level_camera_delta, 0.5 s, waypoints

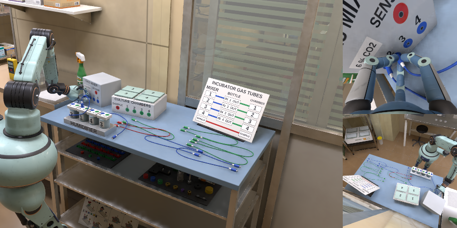R -482 860 2054, 67 50 55, -22 84 -50, 7, tips 0 -11 143, 10 5 145, -10 8 145. Base. Camera 897, 2 42 91, 100 -5 0

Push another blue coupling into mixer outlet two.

R498501496500500500493t500509496i482489488m518487488 B500500500
